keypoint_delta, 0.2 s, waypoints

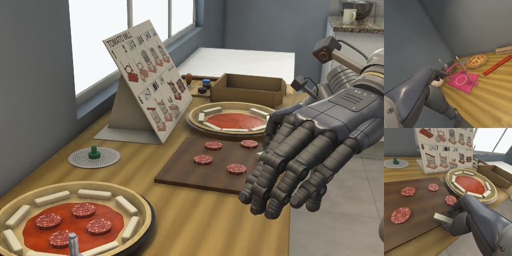R 196 435 1024, -35 92 -19, -47 0 88, 4, tips 15 33 125, 15 61 126, 6 43 74, -9 40 66, -21 39 59. L 102 237 430, -37 91 -17, 69 39 61, 96, tips 15 12 123, 21 -106 124, 4 -106 125, -13 -107 122, -28 -104 102. Base. Camera 1322, 1 35 94, 100 -2 0

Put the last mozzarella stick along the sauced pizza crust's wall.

R500500500498501504502501496t500504499i500497499m500500498r500500499l500500498 L500500500 B500500500
